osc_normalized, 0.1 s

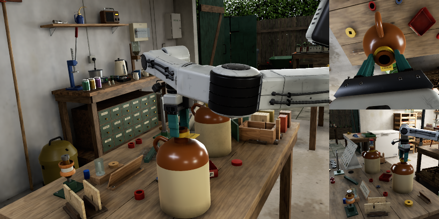R 845 -74 266, 0 0 -100, -24 -97 0, 57. Base. Camera 599 769 551, 32 -92 -24, -95 -31 -8

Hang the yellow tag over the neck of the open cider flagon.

[-0.002, 0.002, -0.035, 0.000, 0.000, 0.000, -0.02, 0.000, 0.000, 0.000]
